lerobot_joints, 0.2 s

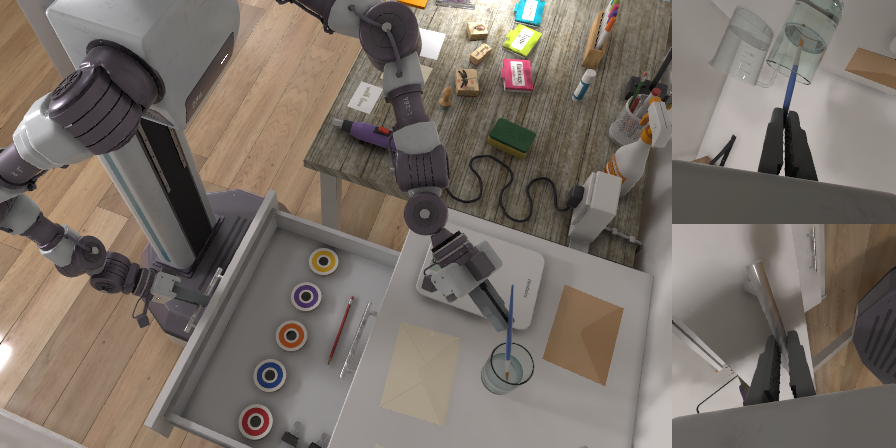R joints -55 17 -3 92 -3 24 103, 153 -251 25, 83 21 -51, -52 0 -85, 11. L joints 87 -9 -121 56 -1 -30 -50, 753 -219 395, 81 -52 -28, 47 85 -21, 5. Torso joints 672. Camera 598 -596 1268, -17 46 -87, 93 37 1
{"right_j1.pos": -54.8, "right_j2.pos": 17.0, "right_j3.pos": -3.2, "right_j4.pos": 92.1, "right_j5.pos": -2.5, "right_j6.pos": 23.5, "right_j7.pos": 103.2, "right_grip.pos": 11, "left_j1.pos": 87.3, "left_j2.pos": -9.3, "left_j3.pos": -121.2, "left_j4.pos": 56.2, "left_j5.pos": -0.7, "left_j6.pos": -29.5, "left_j7.pos": -49.8, "left_grip.pos": 5, "t1.pos": 672.1}

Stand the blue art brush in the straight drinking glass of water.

{"right_j1.pos": -55.4, "right_j2.pos": 17.2, "right_j3.pos": -3.2, "right_j4.pos": 92.1, "right_j5.pos": -2.7, "right_j6.pos": 23.7, "right_j7.pos": 103.2, "right_grip.pos": 0, "left_j1.pos": 84.3, "left_j2.pos": -10.4, "left_j3.pos": -120.8, "left_j4.pos": 52.4, "left_j5.pos": 0.9, "left_j6.pos": -28.3, "left_j7.pos": -52.2, "left_grip.pos": 0, "t1.pos": 671.2}
